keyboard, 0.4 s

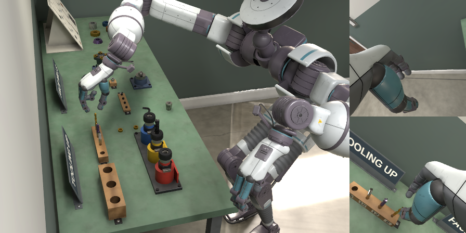R -271 892 1337, -5 100 -3, -90 -6 -43, 15, tips 21 33 153, 23 83 155, 9 54 93. L 236 816 820, 1 100 0, 65 0 76, 62, tips 21 -17 154, 34 -99 155, 9 -99 155. Camera 1851, 2 57 82, 100 -4 0

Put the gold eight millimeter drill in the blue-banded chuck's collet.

R> d1 f3 w1 x1 thumb 0 2 0 index 0 -1 0
